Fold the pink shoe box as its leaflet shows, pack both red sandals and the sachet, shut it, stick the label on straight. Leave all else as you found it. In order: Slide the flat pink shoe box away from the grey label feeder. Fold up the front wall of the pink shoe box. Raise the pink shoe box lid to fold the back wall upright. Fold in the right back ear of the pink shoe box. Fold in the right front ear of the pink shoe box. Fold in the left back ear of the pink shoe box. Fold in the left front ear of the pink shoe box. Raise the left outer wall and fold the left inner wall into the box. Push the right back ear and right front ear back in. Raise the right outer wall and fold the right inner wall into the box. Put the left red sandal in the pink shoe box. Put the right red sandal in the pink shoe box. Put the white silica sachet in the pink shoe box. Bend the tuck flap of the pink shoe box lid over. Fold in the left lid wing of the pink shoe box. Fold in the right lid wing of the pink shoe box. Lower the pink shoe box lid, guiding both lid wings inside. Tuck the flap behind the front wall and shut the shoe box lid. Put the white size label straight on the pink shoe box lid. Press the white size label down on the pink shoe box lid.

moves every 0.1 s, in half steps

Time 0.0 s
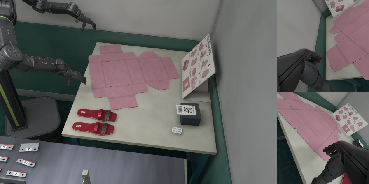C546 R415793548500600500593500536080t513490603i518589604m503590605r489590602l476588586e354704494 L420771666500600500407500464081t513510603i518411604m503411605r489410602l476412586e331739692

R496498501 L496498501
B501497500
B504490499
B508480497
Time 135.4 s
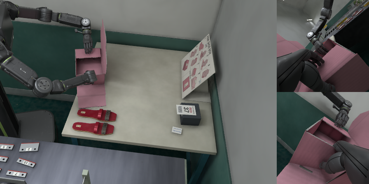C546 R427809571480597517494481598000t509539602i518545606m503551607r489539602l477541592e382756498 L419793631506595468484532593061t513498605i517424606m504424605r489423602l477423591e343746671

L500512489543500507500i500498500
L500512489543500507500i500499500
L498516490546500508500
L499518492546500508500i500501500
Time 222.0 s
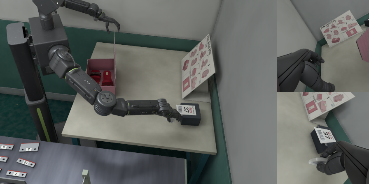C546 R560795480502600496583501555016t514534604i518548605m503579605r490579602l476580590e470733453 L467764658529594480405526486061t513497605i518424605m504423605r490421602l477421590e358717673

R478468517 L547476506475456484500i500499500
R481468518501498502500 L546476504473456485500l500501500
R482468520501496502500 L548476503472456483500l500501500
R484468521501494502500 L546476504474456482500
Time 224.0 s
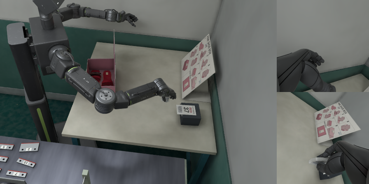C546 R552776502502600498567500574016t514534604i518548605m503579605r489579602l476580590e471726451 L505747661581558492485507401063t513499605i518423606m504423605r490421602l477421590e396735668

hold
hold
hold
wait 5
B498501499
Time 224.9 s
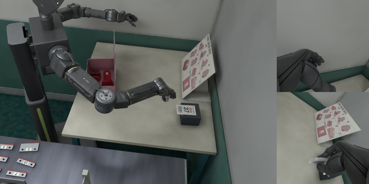C546 R552776502502600498567500575016t514534604i518548605m503579605r490579602l476580590e471726451 L505747661582557492486507401063t513499605i518423606m504423605r490421602l477421590e396735668

B492505496
L496498501 B483511492
B473517487
B464523483
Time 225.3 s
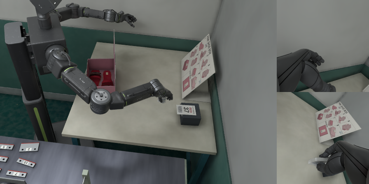C546 R545776500502600497568501573016t514534604i518548605m503579605r489579602l476580590e461726450 L502747660581558491484507402063t513499605i518423606m504423605r490421602l477421590e391735669

B456528479
B450532476
B446535474
B443537473
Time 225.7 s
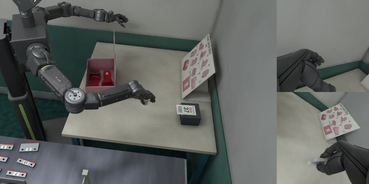C546 R518776494502600497573500569016t514534604i518548605m503579605r490579602l476580590e433726449 L485747656581557485477507403063t513499605i518423606m504423605r490421602l477421590e377735672

B440538471
B439539471
B441539471
B444537473
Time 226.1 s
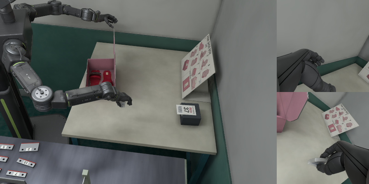C546 R485775488502600497578500562016t514534604i518548605m503579605r490579602l476580590e396726451 L466746652579557479469507405063t513499605i518423606m504423605r490421602l477421590e359735678

B447534475
B452530477
R499500498 B460526480
B468520484
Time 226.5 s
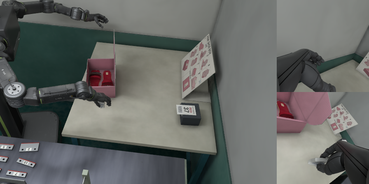C546 R458775486502600497582500557016t514534604i518548605m503579605r490579602l476580590e367727455 L450746651578557473463507407063t513499605i518423606m504423605r490421602l477421590e346735683

B476515489
B485509493
hold
hold
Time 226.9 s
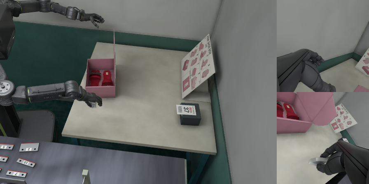C546 R448775486502600497583500555016t514534604i518548605m503579605r490579602l476580590e357727456 L444747651577557471461507408063t513499605i518423606m504423605r490421602l477421590e341735685

hold
hold
hold
hold
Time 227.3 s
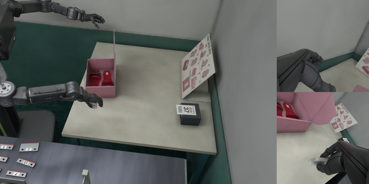C546 R449776485502600497583500555016t514534604i518548605m503579605r490579602l476580590e357726456 L445747651577557472461507408063t513499605i518423606m504423605r490421602l477421590e341735685

hold
hold
hold
hold
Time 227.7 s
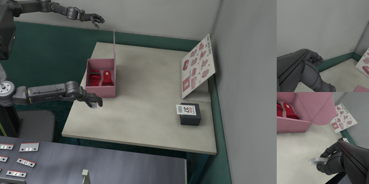C546 R449776485502600497583500555016t514534604i518548605m503579605r490579602l476580590e357726456 L445747651577557472461507408063t513499605i518423606m504423605r490421602l477421590e341735685

hold
hold
hold
hold
R498504501e503508503 L498506501e502508499
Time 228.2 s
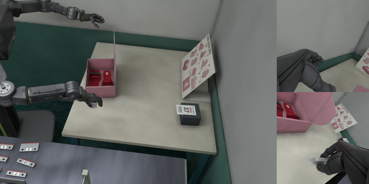C546 R449776485502600497583500555016t514534604i518548605m503579605r490579602l476580590e357726456 L445747651577557472461507408063t513499605i518423606m504423605r490421602l477421590e341735685

R498518501e503522503 L498520501e502522499
R498538501e503540503 L498538501e502540499
R498556501e503556503 L498556501e501556497
R498566501e503562503 L498566501e501562497
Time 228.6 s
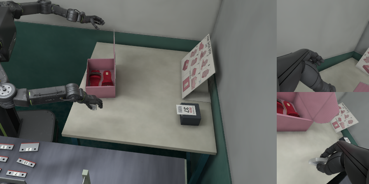C546 R449781485502600497583500555016t514534604i518548605m503579605r489579602l476580590e357731456 L445752651577557472461507408063t513499605i518423606m504423605r490421602l477421590e341740685

R498566501e503564503 L498566501e501564497
R496558501e503562501 L496560501e502560499
R496544501e503556501 L496544501e504554499
L496526501
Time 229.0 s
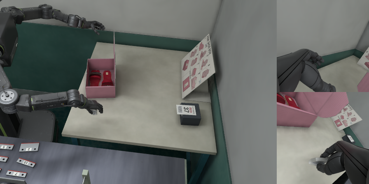C546 R449791485502600497583500555016t514534604i518548605m503579605r489579602l476580590e357741456 L445762651577557472461507408063t513499605i518423606m504423605r490421602l477421590e340749685

R498510501
hold
hold
R497498508500498500500
R494484545500484500500
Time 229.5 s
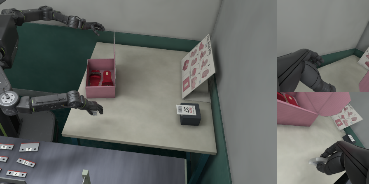C546 R449792485502600497583500555016t514534604i518548605m503579605r489579602l476580590e357743456 L444763651577557472461507408063t513499605i518423606m504423605r490421602l477421590e341751685

R491470589502468499500
R489456624501456497500
R486452640501450497500
R486452644501448497500
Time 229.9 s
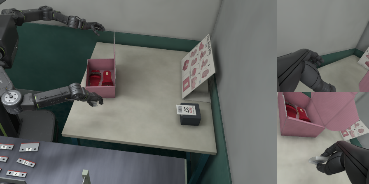C546 R448787501503600498571500570016t514534604i518548605m503579605r489579602l476580590e361743459 L445763651577557472461507408063t513499605i518423606m504423605r490421602l477421590e341751685

R486454644502448499500e557496549
R485458647502452499500e560500557
R485464647502456499500e559498561
R484474649504462499500
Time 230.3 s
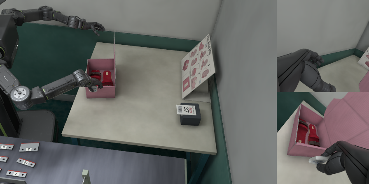C546 R446780524504600499550499587016t514534604i518548605m503579605r489579602l476580590e370743467 L445763651577557472461507408063t513499605i518423606m504423605r490421602l477421590e341751685

R484484649504466499500
R484492651504470499500
R485500647502474499500
R485518632502478499500
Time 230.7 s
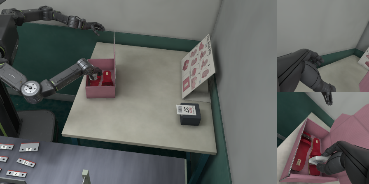C546 R444779547504600501534497594016t514534604i518548605m503579605r489579602l476580590e378744478 L445763651577557472461507408063t513499605i518423606m504423605r490421602l477421590e341751685

R488540609502482499500
R490572576502488499500e517532551 L497498499
R494602547e506542538
R496620523e497550527
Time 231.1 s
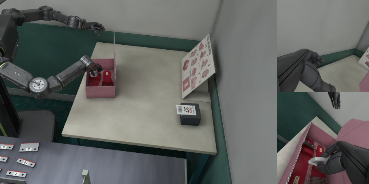C546 R442788562504600502526497596016t514534604i518548605m503579605r489579602l476580590e382749488 L444763651577557472461507408063t513499605i518423606m504423605r490421602l477421590e341751685

R497622508e491554522
R496608501e490548519
R497586499
R497556499
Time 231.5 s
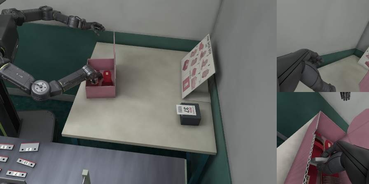C546 R442805563504600502526497596016t514534604i518548605m503579605r489579602l476580590e381756491 L445763651577557472461507408063t513499605i518423606m504423605r490421602l477421590e341751685

hold
R497510499
hold
hold
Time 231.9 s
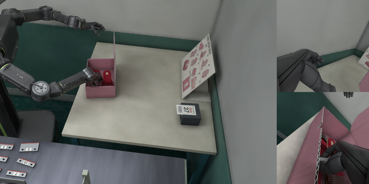C546 R442809563504600502526497596016t514534604i518549605m503579605r489579602l476580590e380758491 L444763651577557472461507408063t513499605i518423606m504423605r490421602l477421590e341751685

hold
Rt498479500i500516500m500483500r500484500l500486502
Rt498471499i499523499m500487500r500487500l500491502
Rt499473499
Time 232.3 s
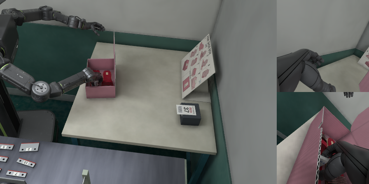C546 R442809563504600502526497596039t512514604i517566605m503566605r489567602l476570592e380758491 L445763651577557472461507408063t513499605i518423606m504423605r490421602l477421590e341751685

Rt500491500i500506500m500499500l500499500
Rt500502501i500498501
hold
R498498501i500498500
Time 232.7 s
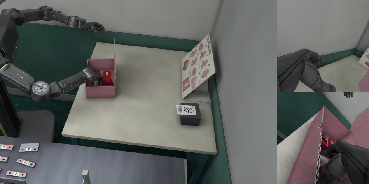C546 R442809563504600502526497596042t512511605i517567605m503566605r490567602l476569592e380758491 L444763651577557472461507408063t513499605i518423606m504423605r490421602l477421590e341751685

hold
R498484501t500501500
R497460499
R497426499
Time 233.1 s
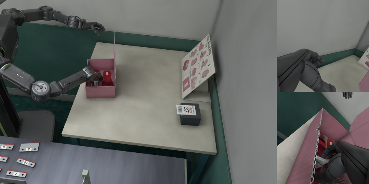C546 R442806563504600502526497596041t512512605i517566605m503566605r490567602l476569592e381757491 L445763651577557472461507408063t513499605i518423606m504423605r490421602l477421590e341751685

R497396499
R497380499
R497382499502502499500
R499390498506506498500e510452488
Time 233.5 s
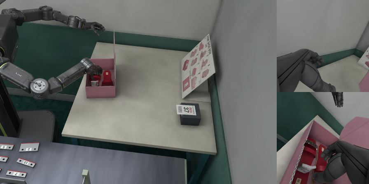C546 R442789563505600503527496596041t512512605i517566605m503566605r490567602l476569592e382751489 L444763651577557472461507408063t513499605i518423606m504423605r490421602l477421590e341751685

R502398495509514496500
R506404493513524495500
R510408492519534493500
R512414491521538492500
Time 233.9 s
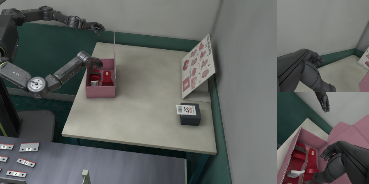C546 R444774563508599509539488591041t512512605i517566605m503566605r490567602l476569592e382745485 L445763651577557472461507408063t513499605i518423606m504423605r490421602l477421590e341751685

R512422491522540492500
R510430492522538490500
R510434492521538488500
R510436492518538487500
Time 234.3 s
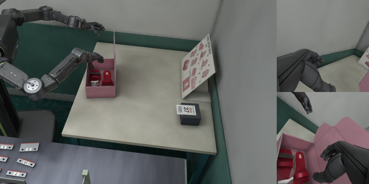C546 R446763562517597518556476579041t512512605i517566605m503566605r490567602l476569592e380742480 L444763651577557472461507408063t513499605i518423606m504423605r490421602l477421590e341751685

R510436492518538485500
R509436495517538483500
R509434495516540481500
R509432495518542478500e497488493
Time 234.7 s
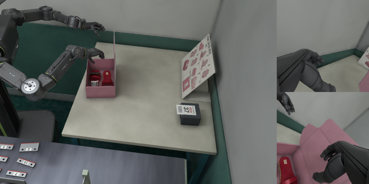C546 R448753561529593521569464563041t512512605i517566605m503566605r490567602l476569592e378741477 L444763651577557472461507408063t513499605i518423606m504423605r490421602l477421590e341751685

R509428496517542477500
R507428497516542475500
R508430499514542475500
R508432499512542476500
